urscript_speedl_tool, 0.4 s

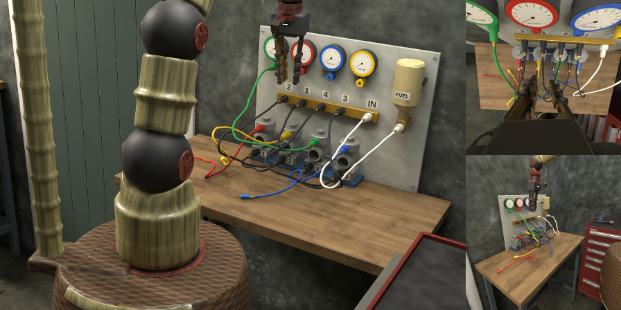R 167 438 1578, 7 99 12, 89 -1 -45, 26. Base. Camera 746, 1 39 92, 100 -3 0

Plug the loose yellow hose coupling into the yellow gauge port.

speedl(in_tool([-0.038, -0.262, -0.043, 0.04, -0.08, -0.43]), a=5)
rq_move(204)
set_base([0.000, 0.000, 0.000])
